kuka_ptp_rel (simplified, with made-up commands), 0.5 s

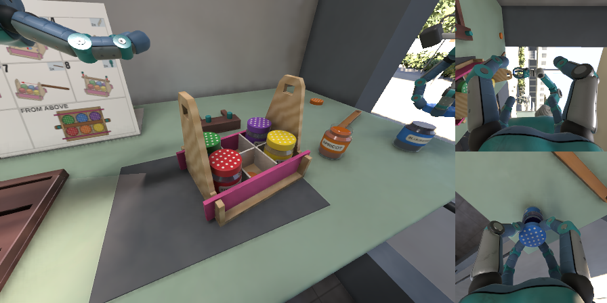R joints 33 126 -60 130 -75 53 -78, 243 -508 75, -1 0 -100, 9 -100 0, 35, tips 0 -23 122, 26 0 122, 0 25 122, -22 0 122. L joints 30 24 -27 124 77 -44 -160, 389 -20 215, 18 -98 -1, 70 12 70, 91, tips 0 53 123, 52 0 123, 0 -52 123, -53 0 123. Torso joints 397. Base. Head -24 38. Camera 156 -35 184, 72 -32 -62, -40 -92 0

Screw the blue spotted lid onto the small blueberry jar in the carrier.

R: PTP_REL {A1 -2.32, A2 -4.61, A3 0.26, A4 -1.28, A5 -4.47, A6 0.06, A7 6.78}
R: GRIP(19.9)
